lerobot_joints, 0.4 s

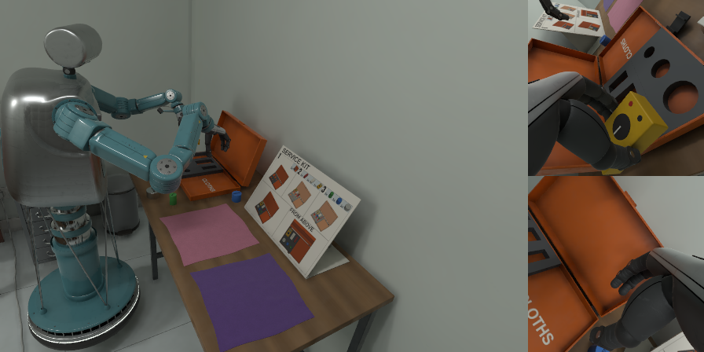R joints 68 45 -46 114 51 -82 32, 557 -191 195, 10 0 -99, 93 35 10, 60, tips 15 9 124, 21 84 125, 4 84 125. L joints 57 34 -37 92 74 -78 -45, 556 162 105, 17 0 -99, -21 98 -4, 50, tips 15 -13 125, 21 -78 125, 4 -78 125. Torso joints 265. Base. Camera 69 -1273 730, 50 73 -47, 85 -51 12
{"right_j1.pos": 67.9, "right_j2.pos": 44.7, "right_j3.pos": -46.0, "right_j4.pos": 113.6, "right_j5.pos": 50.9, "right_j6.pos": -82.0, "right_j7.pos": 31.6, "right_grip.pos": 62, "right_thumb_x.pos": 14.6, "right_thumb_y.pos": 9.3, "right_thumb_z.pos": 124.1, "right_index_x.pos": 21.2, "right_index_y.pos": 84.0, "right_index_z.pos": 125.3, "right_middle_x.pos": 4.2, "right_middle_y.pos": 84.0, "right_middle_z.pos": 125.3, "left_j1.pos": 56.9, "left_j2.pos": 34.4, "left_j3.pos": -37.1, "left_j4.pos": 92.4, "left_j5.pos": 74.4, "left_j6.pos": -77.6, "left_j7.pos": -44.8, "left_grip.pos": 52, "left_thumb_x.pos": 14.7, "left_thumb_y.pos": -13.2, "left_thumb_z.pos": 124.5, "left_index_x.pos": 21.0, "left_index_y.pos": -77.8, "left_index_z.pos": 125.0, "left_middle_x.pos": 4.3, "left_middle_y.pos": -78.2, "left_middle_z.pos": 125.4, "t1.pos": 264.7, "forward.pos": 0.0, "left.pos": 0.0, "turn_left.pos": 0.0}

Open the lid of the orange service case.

{"right_j1.pos": 54.2, "right_j2.pos": 64.5, "right_j3.pos": -40.6, "right_j4.pos": 124.8, "right_j5.pos": 62.9, "right_j6.pos": -69.5, "right_j7.pos": 22.7, "right_grip.pos": 62, "right_thumb_x.pos": 15.0, "right_thumb_y.pos": 9.9, "right_thumb_z.pos": 124.1, "right_index_x.pos": 21.2, "right_index_y.pos": 83.9, "right_index_z.pos": 125.3, "right_middle_x.pos": 4.2, "right_middle_y.pos": 84.1, "right_middle_z.pos": 125.4, "left_j1.pos": 62.6, "left_j2.pos": 24.1, "left_j3.pos": -42.3, "left_j4.pos": 75.2, "left_j5.pos": 74.1, "left_j6.pos": -76.5, "left_j7.pos": -62.2, "left_grip.pos": 37, "left_thumb_x.pos": 16.7, "left_thumb_y.pos": -47.2, "left_thumb_z.pos": 116.6, "left_index_x.pos": 20.3, "left_index_y.pos": -56.0, "left_index_z.pos": 120.1, "left_middle_x.pos": 4.1, "left_middle_y.pos": -65.6, "left_middle_z.pos": 122.2, "t1.pos": 265.5, "forward.pos": 0.0, "left.pos": 0.0, "turn_left.pos": 0.0}
